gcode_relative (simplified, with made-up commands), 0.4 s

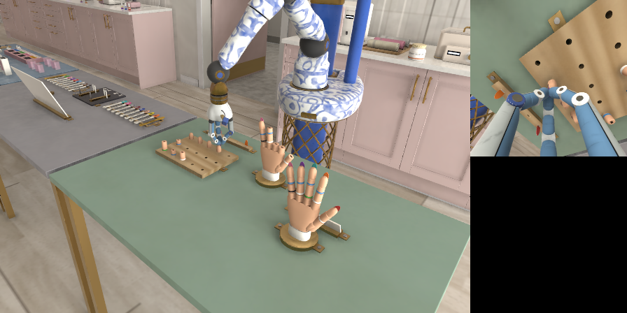R 440 -236 56, -2 2 -100, 9 -100 -2, 0, tips 0 -7 146, 7 4 146, -7 4 146. Base. Camera 1477 210 622, -82 -31 -49, -36 93 2

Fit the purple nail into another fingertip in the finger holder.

G91 G1 X-1.0 Y-0.2 Z-1.2
